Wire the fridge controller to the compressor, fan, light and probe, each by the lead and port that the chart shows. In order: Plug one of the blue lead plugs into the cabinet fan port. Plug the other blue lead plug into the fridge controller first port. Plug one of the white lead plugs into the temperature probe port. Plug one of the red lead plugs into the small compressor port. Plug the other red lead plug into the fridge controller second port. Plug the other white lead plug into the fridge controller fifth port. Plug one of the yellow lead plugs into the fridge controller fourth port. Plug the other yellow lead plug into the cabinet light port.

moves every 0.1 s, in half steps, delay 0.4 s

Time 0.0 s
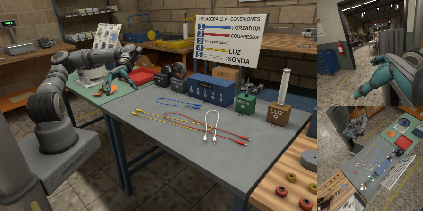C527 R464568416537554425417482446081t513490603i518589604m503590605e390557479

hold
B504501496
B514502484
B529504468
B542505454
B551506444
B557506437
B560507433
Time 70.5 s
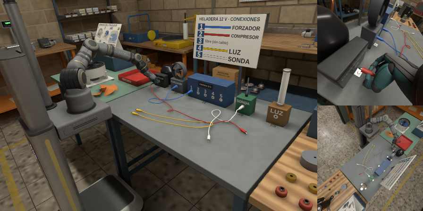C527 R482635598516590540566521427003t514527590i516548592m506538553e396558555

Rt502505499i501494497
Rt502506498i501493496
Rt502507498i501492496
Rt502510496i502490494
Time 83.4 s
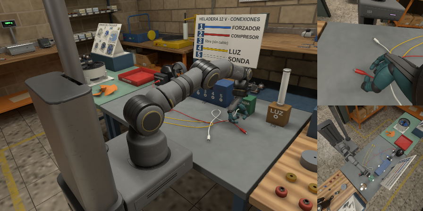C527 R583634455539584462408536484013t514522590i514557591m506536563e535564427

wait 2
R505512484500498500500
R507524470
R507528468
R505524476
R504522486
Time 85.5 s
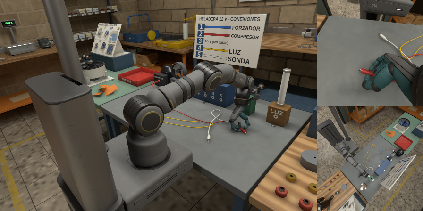C527 R584643450539584463408535483006t514525591i515552592m506536563e537566426

Rt500502498i500498498m500500498
Rm500500497
R500496500500498500500t500504499i500497499
R498490498m500500497
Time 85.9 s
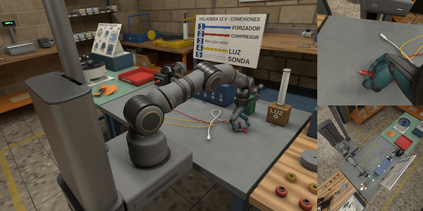C527 R584643450539584463408536483003t515526591i515547592m506536563e537566426

R498486498500492504500m500500497
R496490496498486506500t501503499
R496496496496478510500
R496498496494472514500
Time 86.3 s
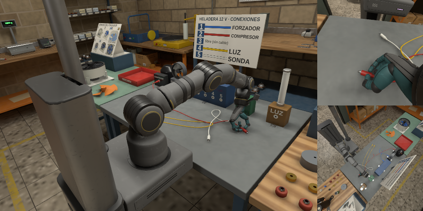C527 R584643450540584463408536483003t514526591i515547592m506536560e537566426

R496498496491466516500
R494498496491464516500
R494498496491464516500
R494498494491464516500
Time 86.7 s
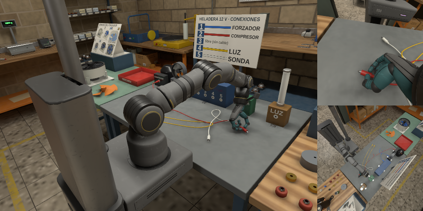C527 R584642449540585465409533475003t515526591i515547592m506536557e537565426

R494500494491464516500
R494500496491464516500
R494500496491464516500
R496500496491464516500
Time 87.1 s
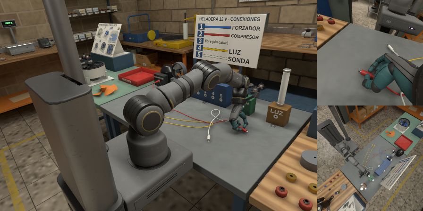C527 R583641449538587470415520451003t515526591i515547592m506536557e536566427

R496500496493468516500
R498500496494472512500
R498504496496480510500
R496508496498488506500
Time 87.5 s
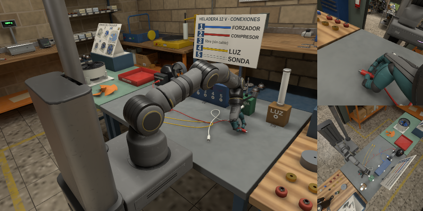C527 R581642448536590474428509432003t515526591i515547592m506536557e535565428

R496514498498494502500
R498518498
R500518500
R500514500
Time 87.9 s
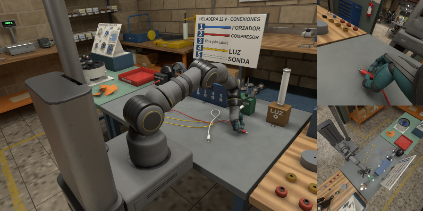C527 R581642448533591476439501421003t515526591i515547592m506536557e534564429

Rt498502499
hold
hold
Rt498503500m500501499
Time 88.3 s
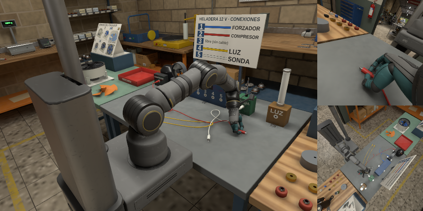C527 R580644447533591476441500419002t516527590i515547591m506536557e534565429

R500498498t499505499i501495498
R498484498t499509497i502492496m500501498
R496474498502506500500i502491495m500500498
R494472496502516498500i501492496m500500498
R490476494504528496500t500505498i499494497m500500498
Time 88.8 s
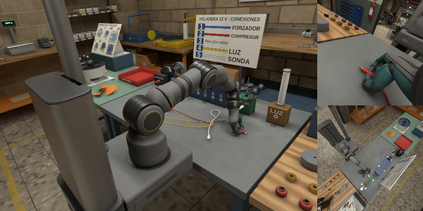C527 R580645447533591476441500419003t516526590i516547591m506536557e534565430

R486480494504542494500t500504499i499495498
R482480491506552492500
R478480491508558492500i501495497
R476480491508560492500
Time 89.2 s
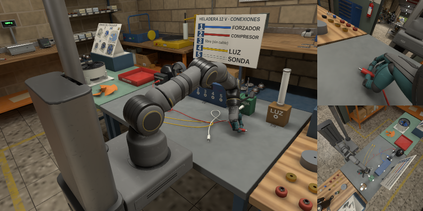C527 R580641447533591476438501422003t514527590i517547592m506537555e534563429

R474480495508560492500t501505498
R474482499506560492500
R476486503504560494500t501506498i501494497
R480488505502562498500t501505498i501495497
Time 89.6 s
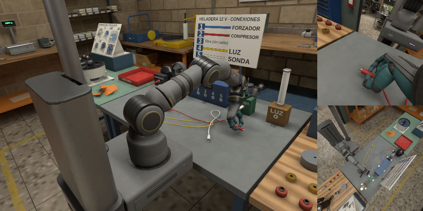C527 R576638446529591470417507444003t514527591i515547592m506537553e535560426

R482490507502562500500
R482490509500562500500
R480492511500560500500
R480492513500560502500
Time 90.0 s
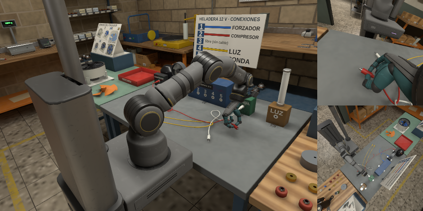C527 R571634445520591464403514480003t514527591i515547592m506537553e536556421

R479492515502560502500
R481492515502562500500
R481494517500562500500
R481494517500560500500t500506498i501494497
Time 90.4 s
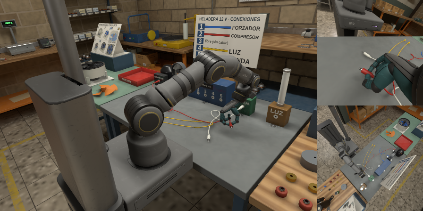C527 R567633447505591459403515519003t515527591i515547592m506537553e537555417

R483494517500560500500t500505498i501495497
R483494519502560500500
R485494522502562500500t501506498i502494496
R485494524502562500500t501507497i502493495m500500499
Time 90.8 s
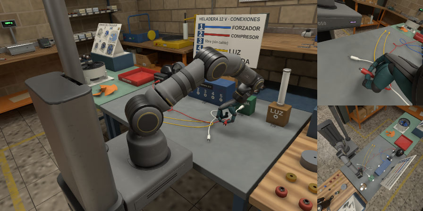C527 R563631450489591460418514555003t515527591i515547592m506537553e537551413

R487494526500562500500t501506498i501494496
R487494528500560500500t501507497i500493496
R489496530500560500500t501504498i500495497
R489496530502560500500
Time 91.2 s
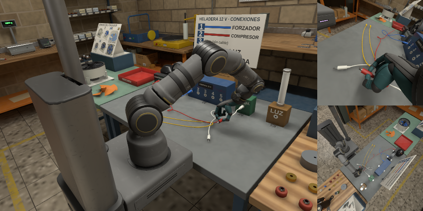C527 R559631454475591468445514582003t514527591i516547592m506537553e535544408

R489496530502560500500
R491496530500560500500m500500501
R493498532500560500500
R495498532500562500500t500506498
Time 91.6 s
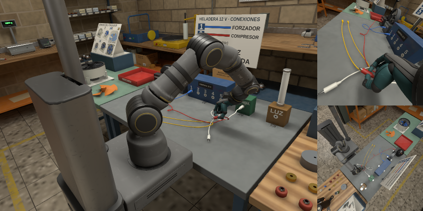C527 R556630459464591480481515597003t515527591i516547592m506537553e531538405

R495498530502562500500t500505499
R497498528500562500500t500506498
R497498528500560500500t500505499m500500499
R499498528500560498500t501506498i501494497
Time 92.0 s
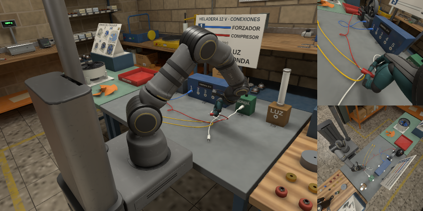C527 R554629466459591495520514597003t515526590i516547592m506537553e526533404

R499498526500560498500t501504498i501495497
R499498524500560500500t501505498i501494496
R501498524500560500500i500495497
R503500524500560500500i500494496
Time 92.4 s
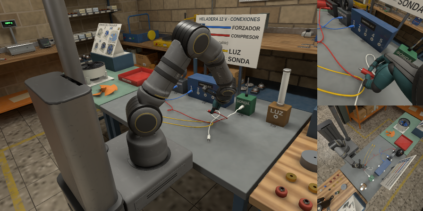C527 R554629472460591511556514582003t514527591i516547592m506537553e521528404

R505500526500560498500t501504499i500495497
R505498526500562498500t501505498i501494496
R503498526500562500500t501506498
R503498524500560500500t501508497i502492495
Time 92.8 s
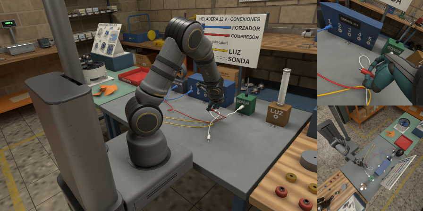C527 R554629477467591526583514554003t515527591i516547592m506537553e516526406

R503500522500558500500
R503500522500550500500
R501500518498540500500t500506498i500493496
R502500512498526500500t501505498i500494496
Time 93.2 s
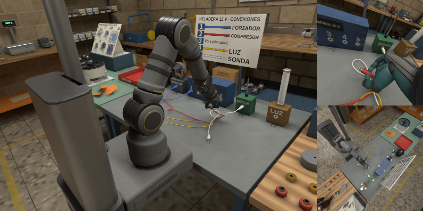C527 R555629482480591537597514518003t515527591i515547592m506537553e509525415

Rt501504498i500495497
R502498502500504498500
Rm500500501
hold
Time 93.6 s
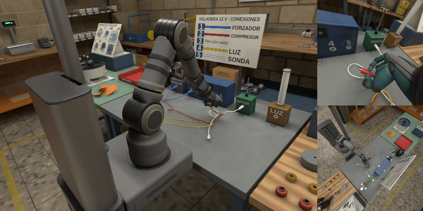C527 R556629486493591541598514485003t515527591i517547592m506537553e508527420

hold
hold
B500506500
B500518500
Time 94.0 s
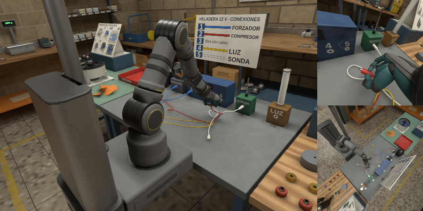C527 R556629487496591541597514479003t515527591i516547592m506537553e508528421

B501534500
R496500504500500500500 B501546500
B501553499
B501554499
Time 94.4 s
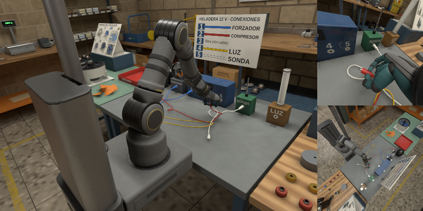C527 R556629487496591541597514479003t515527591i516547592m506537553e508528422

B501548500
B500537500
B500522500
hold
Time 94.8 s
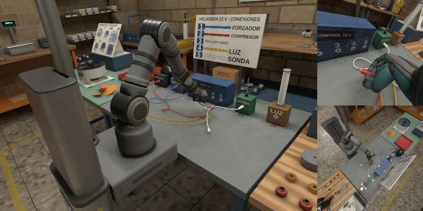C527 R542629503496591541597514479003t515527591i516547592m506537553e496527435

hold
hold
hold
hold
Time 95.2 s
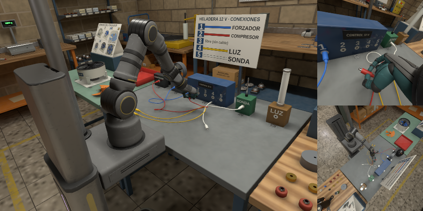C527 R532629514496591541597514479003t515527591i516547592m506537553e485527447

hold
hold
hold
hold
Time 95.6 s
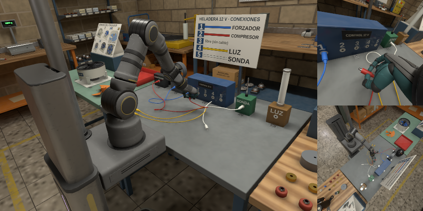C527 R533629513496591541597514479003t515527591i516547592m506537553e485527448

hold
R504502510500510502500
R509506522502524502500
R513512534502538504500
R517514543502546504500
R516516549502550504500t501505499
